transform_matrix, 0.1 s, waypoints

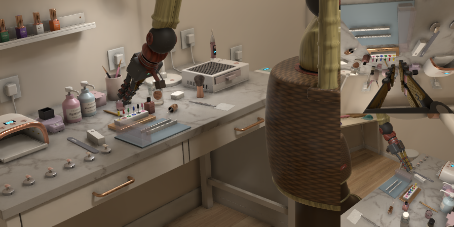R 643 116 134, 66 -16 -73, 24 97 0, 12. Camera -446 1439 676, 54 -77 -34, -83 -55 -7
matrix: -0.711 0.238 0.662 0.643 0.174 0.971 -0.162 0.116 -0.681 0.000 -0.732 0.134; gripper: 0.012

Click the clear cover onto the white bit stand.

matrix: -0.723 0.239 0.648 0.613 0.176 0.971 -0.161 0.143 -0.667 -0.002 -0.745 0.110; gripper: 0.052
